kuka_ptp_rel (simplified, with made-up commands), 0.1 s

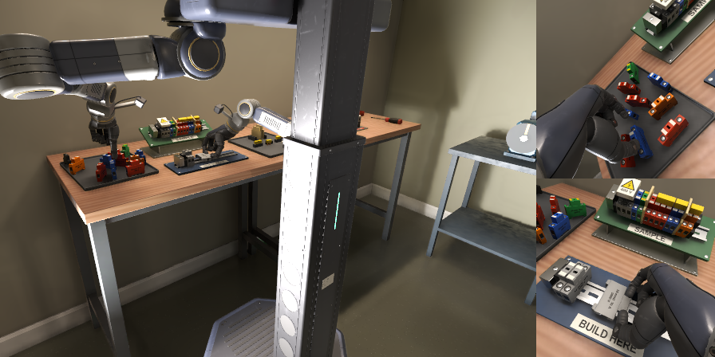R joints 14 -1 -36 109 7 -67 28, 417 -3 838, -5 42 -91, 100 5 -3, 12, tips 18 28 107, 18 65 108, 6 45 64, -10 42 58, -22 41 52. L joints 80 84 -109 108 60 -38 29, 467 306 903, 3 -1 -100, -98 21 -3, 23, tips 15 -20 125, 15 -73 126, 6 -44 74, -10 -40 66, -21 -39 59. Torso joints 590. Base. Camera -579 570 1235, 70 -60 -39, -65 -76 3

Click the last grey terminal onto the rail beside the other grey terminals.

R: PTP_REL {A1 0.00, A2 0.05, A3 -0.01, A4 0.03, A5 0.01, A6 -0.07, A7 0.03}
R: GRIP(13.3)
R: SET_thumb({thumb_x -0.1, thumb_y -1.5, thumb_z 0.0})
R: SET_index({index_x 0.1, index_y 1.6, index_z 0.1})
L: GRIP(23.7)
